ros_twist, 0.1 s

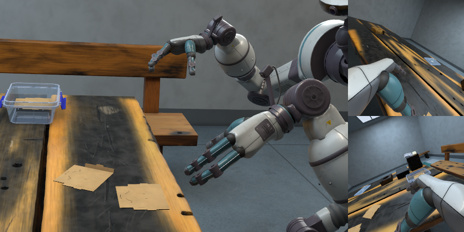R 627 -302 1009, 39 70 -60, 88 -48 2, 119, tips 22 -13 152, 30 130 154, 6 130 155. L 698 388 966, 64 -44 -64, -51 -86 8, 119, tips 21 13 152, 30 -130 154, 6 -130 154. Camera 1005 1366 1373, -22 -93 -30, -97 21 8

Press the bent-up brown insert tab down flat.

right_twist: {linear: {x: 0.000, y: 0.000, z: 0.000}, angular: {x: 0.00, y: 0.00, z: 0.00}}
right_gripper: {position: 0.101}
right_thumb: {thumb_x: 0.322, thumb_y: 0.325, thumb_z: -0.088}
right_index: {index_x: 0.020, index_y: 0.129, index_z: -0.071}
right_middle: {middle_x: 0.000, middle_y: 0.136, middle_z: -0.030}
left_twist: {linear: {x: 0.000, y: 0.000, z: 0.000}, angular: {x: 0.00, y: 0.00, z: 0.00}}
left_gripper: {position: 0.119}
left_thumb: {thumb_x: 0.000, thumb_y: 0.000, thumb_z: 0.000}
left_index: {index_x: 0.000, index_y: 0.000, index_z: 0.000}
left_middle: {middle_x: 0.000, middle_y: 0.000, middle_z: 0.000}
